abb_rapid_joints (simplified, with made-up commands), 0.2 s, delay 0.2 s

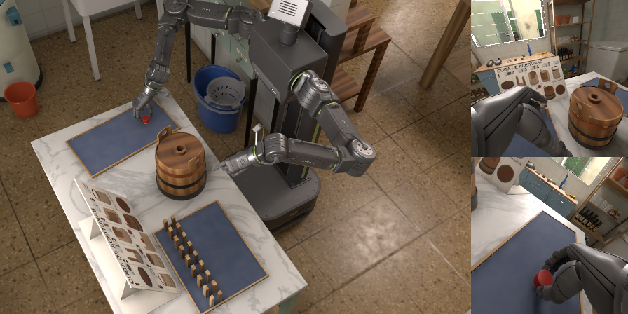R joints 86 54 -105 105 50 -47 71, 563 -200 36, 0 15 -99, 100 2 0, 22, tips 13 18 105, 21 53 105, 6 53 106, -8 34 51, -18 34 46. L joints 111 84 -91 112 105 -60 41, 482 299 291, 1 -54 -84, -100 -2 0, 61, tips 13 11 103, 13 -89 104, 5 -36 63, -9 -34 55, -18 -33 50. Torso joints 659. Base. Camera 1010 1063 1637, -34 -47 -82, -85 52 6
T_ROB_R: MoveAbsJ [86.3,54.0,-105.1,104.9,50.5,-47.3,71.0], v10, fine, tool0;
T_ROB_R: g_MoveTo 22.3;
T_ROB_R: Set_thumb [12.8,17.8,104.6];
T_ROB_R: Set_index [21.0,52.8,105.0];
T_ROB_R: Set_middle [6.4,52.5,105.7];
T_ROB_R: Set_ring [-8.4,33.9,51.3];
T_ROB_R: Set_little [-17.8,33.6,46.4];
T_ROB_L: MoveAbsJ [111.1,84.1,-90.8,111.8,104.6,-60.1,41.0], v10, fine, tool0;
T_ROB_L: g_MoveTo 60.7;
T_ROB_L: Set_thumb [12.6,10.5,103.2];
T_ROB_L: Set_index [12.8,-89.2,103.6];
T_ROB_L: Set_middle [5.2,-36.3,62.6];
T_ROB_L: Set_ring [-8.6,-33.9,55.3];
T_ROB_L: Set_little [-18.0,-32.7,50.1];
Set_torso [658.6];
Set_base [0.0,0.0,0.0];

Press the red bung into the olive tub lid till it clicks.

T_ROB_R: MoveAbsJ [89.8,54.4,-105.4,106.2,53.7,-49.1,69.8], v100, fine, tool0;
T_ROB_R: g_MoveTo 7.6;
T_ROB_R: Set_thumb [14.9,42.3,96.9];
T_ROB_R: Set_index [18.7,42.5,101.3];
T_ROB_R: Set_middle [4.7,40.0,99.7];
T_ROB_R: Set_ring [-8.4,33.9,49.5];
T_ROB_R: Set_little [-17.9,33.6,44.1];
T_ROB_L: MoveAbsJ [110.8,84.3,-91.0,112.1,104.5,-59.8,40.9], v10, fine, tool0;
T_ROB_L: g_MoveTo 60.6;
T_ROB_L: Set_thumb [13.1,10.0,102.9];
T_ROB_L: Set_index [12.6,-88.6,103.5];
T_ROB_L: Set_middle [5.3,-36.4,62.7];
T_ROB_L: Set_ring [-8.6,-34.0,54.8];
T_ROB_L: Set_little [-17.3,-32.5,49.4];
Set_torso [661.3];
Set_base [0.1,-0.1,0.0];
